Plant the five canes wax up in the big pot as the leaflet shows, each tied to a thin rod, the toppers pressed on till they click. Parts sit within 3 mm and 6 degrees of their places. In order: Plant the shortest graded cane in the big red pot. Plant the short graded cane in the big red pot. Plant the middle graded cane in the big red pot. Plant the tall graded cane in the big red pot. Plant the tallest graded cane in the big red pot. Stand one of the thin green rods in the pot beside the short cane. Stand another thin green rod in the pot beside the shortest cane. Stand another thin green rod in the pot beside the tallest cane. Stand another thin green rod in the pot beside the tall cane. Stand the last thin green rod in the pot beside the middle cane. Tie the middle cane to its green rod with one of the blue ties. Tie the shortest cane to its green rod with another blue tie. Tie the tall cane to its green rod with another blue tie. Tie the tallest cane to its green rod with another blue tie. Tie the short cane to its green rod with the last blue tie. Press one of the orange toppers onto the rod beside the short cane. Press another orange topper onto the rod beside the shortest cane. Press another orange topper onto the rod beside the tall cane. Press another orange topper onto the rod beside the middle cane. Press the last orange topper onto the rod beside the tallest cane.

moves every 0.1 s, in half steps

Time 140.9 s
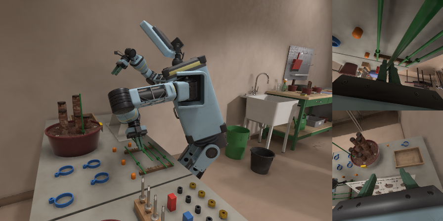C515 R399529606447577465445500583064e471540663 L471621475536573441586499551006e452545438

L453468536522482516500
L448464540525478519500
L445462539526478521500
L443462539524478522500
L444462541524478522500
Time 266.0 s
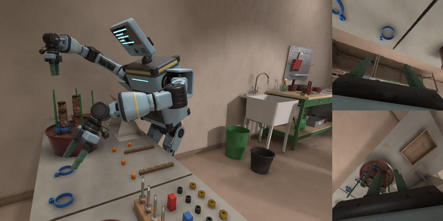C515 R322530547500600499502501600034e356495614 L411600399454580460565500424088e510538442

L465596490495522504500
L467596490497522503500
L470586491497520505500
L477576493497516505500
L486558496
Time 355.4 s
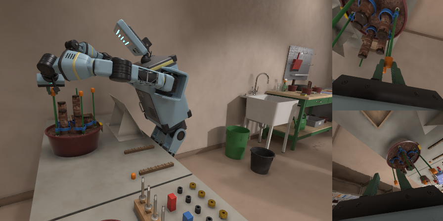C515 R331530568499590457600500498046e369504654 L351550489465570562413500451021e447515460

hold
L500516500499502498525
hold
hold
L501496502
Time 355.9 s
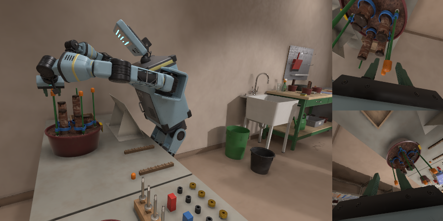C515 R331530568499590457600500498046e369504654 L351552489466570563412500452046e446516460

L502488499
L504470492
L517462482500502500500
L541468472500508500500
L565494466500514500500
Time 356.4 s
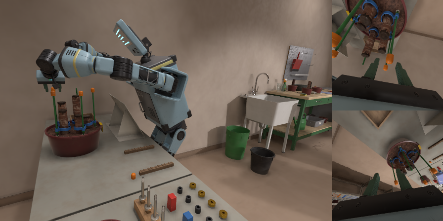C515 R331530568499590457600500498046e369504654 L355545486468570563411500454046e449513458

L579530466500520500500
L584556467499522498500
L584562468499524498500e556522459
L586560468500524500500
L587560470500524500500
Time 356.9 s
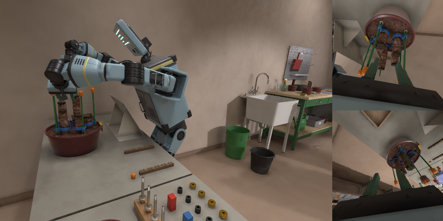C515 R331530568499590457600500498046e369504654 L377557477481571568404500473046e465518446

L586562468499524498500
L584562467499522498500
L584562467502522499500
L586560468502524499500
L586560468500524500500e543520484
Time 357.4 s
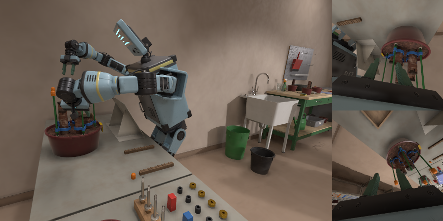C515 R331530568499590457600500498046e369504654 L397572468494570571400500491046e479527438

L584560468498522501500
L586560466499522498500
L586562466499524498500
L584562467500524500500
L584560467500524500500
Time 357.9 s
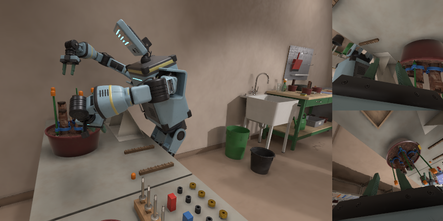C515 R331530568499590457600500498046e369504654 L422590458510570570401500515046e490533435

L586560466500522500500
L584560467500522500500e530512496
L586562466499524498500
L583560465497524499500
L586562466500522500500
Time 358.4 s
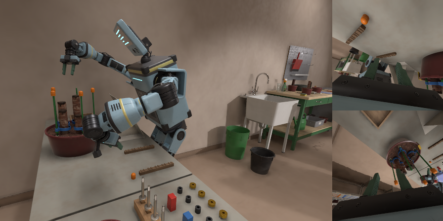C515 R331530568499590457600500498046e369504654 L443605450524570567406500533046e499537434

L586560466500522500500
L579560466500522500500
L569558472498518501500
L548552480498514501500
L524542490
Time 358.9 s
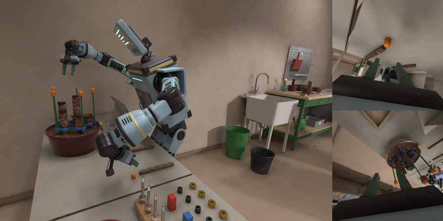C515 R331530568499590457600500498046e369504654 L464622441536571561414499551046e505543435

L505528496
L500514500
hold
hold
hold
L502512499
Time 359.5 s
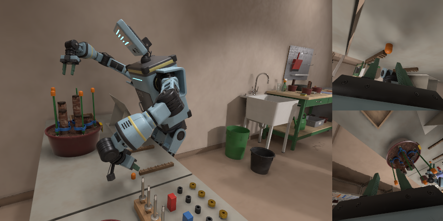C515 R331530568499590457600500498046e369504654 L465626441536571561414499552046e504544435

L504526499
L504538499e482512502
L502540499
L500534500
L503524501
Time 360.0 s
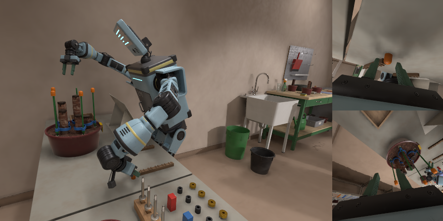C515 R331530568499590457600500498046e369504654 L466633440536571561414499552046e500548435

L500512500
hold
hold
L500500500499500498460
L500500500499500498460
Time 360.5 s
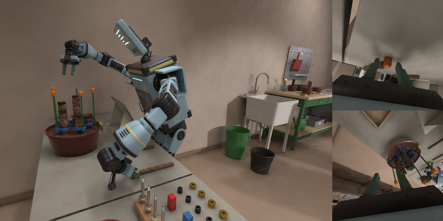C515 R331530568499590457600500498046e369504654 L466636440536571561414500552042e499549436

L500500500500500500460
L502500499500500500473
hold
hold
L500498500
L500484500
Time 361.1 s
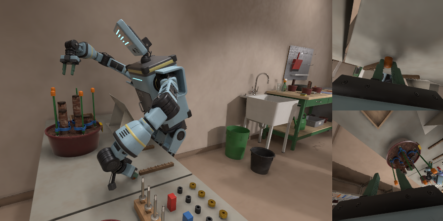C515 R331530568499590457600500498046e369504654 L466636440537571561414500552021e499549436

L498468501
L498452501
L501444502
L500452500
L500468500
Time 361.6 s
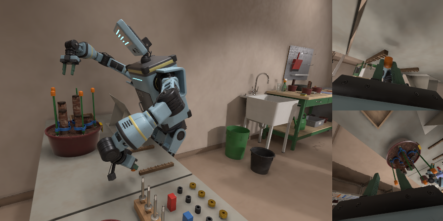C515 R331530568499590457600500498046e369504654 L466624440536571560414500552021e505543435

L500484500
hold
hold
hold
L488482508500498500500
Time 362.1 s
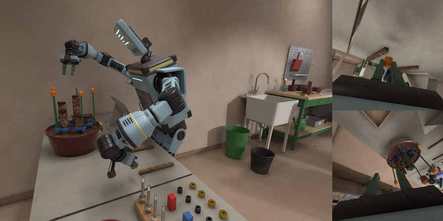C515 R331530568499590457600500498046e369504654 L466622441537570561414500552021e506543435

L475458519500496500500
L461434527501494502500e506472498
L452418534502492499500e499468498
L445408539502492499500e493472498
L444406541500492500500e491472499
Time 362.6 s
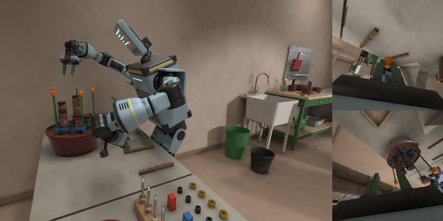C515 R331530568499590457600500498046e369504654 L454602449533571563411500546021e506536434

L446408541500492500500e489474499
L443408539502490499500e481472500
L445408539502490499500e477470501
L445408539502492499500e473468502
L445408539500492500500e470466504
